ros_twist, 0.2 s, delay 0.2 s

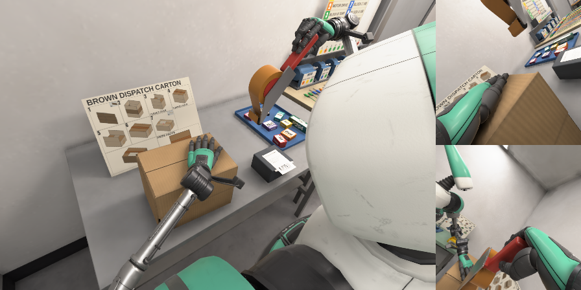R 461 -367 478, 4 76 -65, 0 65 76, 17, tips 17 27 125, 23 59 126, 6 60 125, -10 43 56, -22 41 51. L 465 -59 137, 34 -24 -91, -73 54 -42, 30, tips 55 -104 75, 28 -144 96, 4 -155 100, -18 -146 97, -40 -123 85. Base. Camera 48 226 692, 59 -46 -66, -56 -82 7

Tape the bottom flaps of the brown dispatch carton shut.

right_twist: {linear: {x: 0.002, y: 0.001, z: 0.000}, angular: {x: 0.00, y: 0.00, z: 0.00}}
right_gripper: {position: 0.002}
right_thumb: {thumb_x: 0.000, thumb_y: 0.000, thumb_z: 0.000}
right_index: {index_x: 0.000, index_y: 0.000, index_z: 0.000}
right_middle: {middle_x: 0.000, middle_y: 0.000, middle_z: 0.000}
right_ring: {ring_x: 0.000, ring_y: 0.000, ring_z: 0.000}
right_little: {little_x: 0.000, little_y: 0.000, little_z: 0.000}
left_twist: {linear: {x: 0.000, y: 0.000, z: 0.000}, angular: {x: 0.00, y: 0.00, z: 0.00}}
left_gripper: {position: 0.028}
left_thumb: {thumb_x: 0.000, thumb_y: 0.000, thumb_z: 0.000}
left_index: {index_x: -0.006, index_y: 0.004, index_z: 0.000}
left_middle: {middle_x: 0.000, middle_y: 0.000, middle_z: 0.000}
left_ring: {ring_x: 0.000, ring_y: 0.000, ring_z: 0.000}
left_little: {little_x: 0.000, little_y: 0.000, little_z: 0.000}
cmd_vel: {linear: {x: 0.000, y: 0.000}, angular: {z: 0.00}}
